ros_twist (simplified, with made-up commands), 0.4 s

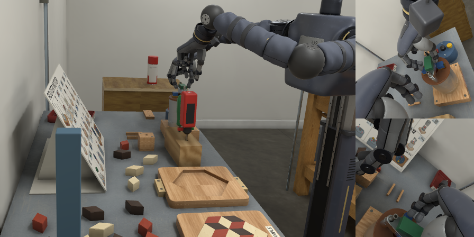R 516 -184 196, -1 0 -100, 98 -22 -1, 32, tips 15 23 124, 24 70 126, 6 70 125, -10 40 59, -22 40 53. L 541 -52 258, 0 0 -100, -15 99 0, 29, tips 15 -25 125, 24 -69 126, 6 -69 126, -10 -40 66, -21 -39 60. Base. Camera 1147 1190 509, -40 -87 -28, -92 39 7

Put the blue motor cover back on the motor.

right_twist: {linear: {x: 0.000, y: 0.000, z: 0.037}, angular: {x: 0.00, y: 0.00, z: 0.00}}
right_gripper: {position: 0.032}
right_thumb: {thumb_x: 0.000, thumb_y: 0.000, thumb_z: 0.000}
right_index: {index_x: 0.000, index_y: 0.000, index_z: 0.000}
right_middle: {middle_x: 0.000, middle_y: 0.000, middle_z: 0.000}
right_ring: {ring_x: 0.000, ring_y: -0.001, ring_z: 0.002}
right_little: {little_x: 0.003, little_y: -0.003, little_z: 0.012}
left_twist: {linear: {x: 0.000, y: 0.000, z: 0.000}, angular: {x: 0.00, y: 0.00, z: 0.00}}
left_gripper: {position: 0.029}
left_thumb: {thumb_x: 0.000, thumb_y: 0.000, thumb_z: 0.000}
left_index: {index_x: 0.000, index_y: 0.000, index_z: 0.000}
left_middle: {middle_x: 0.000, middle_y: 0.000, middle_z: 0.000}
left_ring: {ring_x: 0.000, ring_y: 0.000, ring_z: 0.000}
left_little: {little_x: 0.000, little_y: 0.000, little_z: 0.000}
cmd_vel: {linear: {x: 0.000, y: 0.000}, angular: {z: 0.000}}
